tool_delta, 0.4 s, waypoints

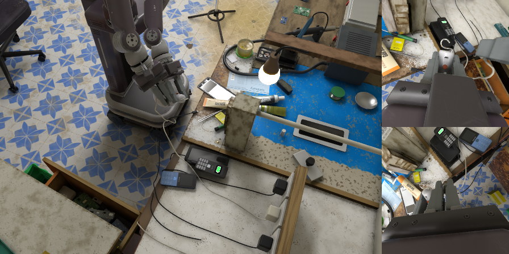R -76 840 634, 48 81 -35, -77 19 -61, 10. L -35 889 682, 40 48 -78, -82 -19 -54, 28. Camera 1771, 1 85 53, 100 -1 0

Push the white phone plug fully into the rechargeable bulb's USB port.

R492481479493488514490 L506515505502517530490
